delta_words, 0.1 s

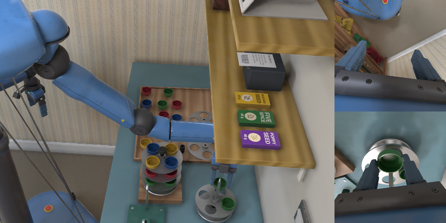R 256 1155 931, -5 98 -20, 98 1 -18, 50. L -551 1179 1357, 1 100 0, -70 0 72, 94. Base. Camera 2085, 3 65 76, 100 -5 0

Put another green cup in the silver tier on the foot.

R right 5 down 2 near 11 tipaway 0 close 8 L right 0
